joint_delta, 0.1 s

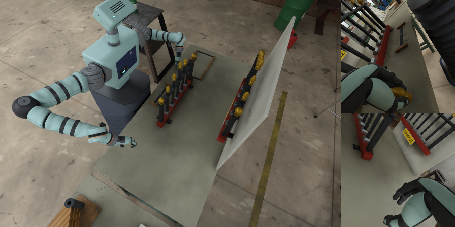R joints 102 123 -115 127 120 -41 -15, 352 -392 142, 0 1 -100, 82 57 1, 32, tips 12 17 105, 20 62 105, 5 62 105. L joints -25 48 29 128 119 -99 -22, 249 378 36, -1 0 -100, -50 87 1, 9, tips 12 -27 104, 20 -48 105, 5 -49 105. Torso joints 265. Base. Camera 694 -620 1015, -23 49 -84, 88 48 4

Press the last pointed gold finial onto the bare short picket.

R500500500500500500500499t500500500i500500500 L481547544527546510540491t502484494i498509497m500510495 B500500500
